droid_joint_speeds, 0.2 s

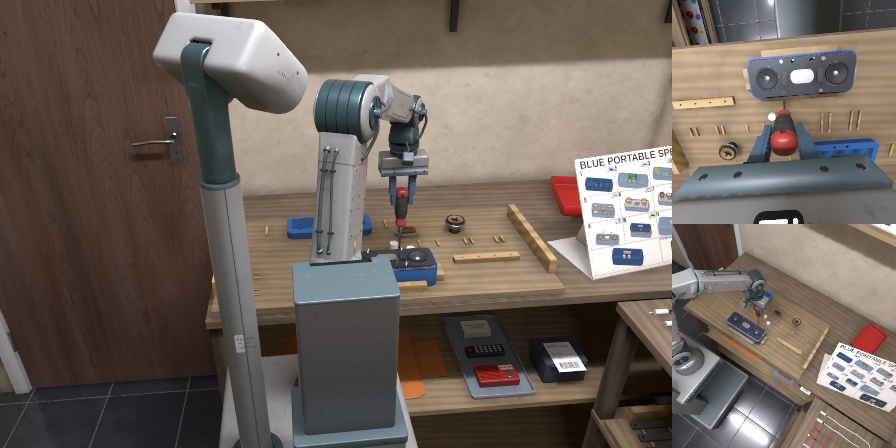R joints 21 10 -7 103 2 66 -29, 452 -203 204, 1 0 -100, 1 100 0, 31. Torso joints 412. Base. Camera -734 58 820, 87 -7 -49, -10 -99 -2

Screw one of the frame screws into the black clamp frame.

[0.04, 0.01, 0.06, -0.22, 0.00, 0.21, -0.44, 1.00, 0.000, 0.000, 0.000, 0.00]
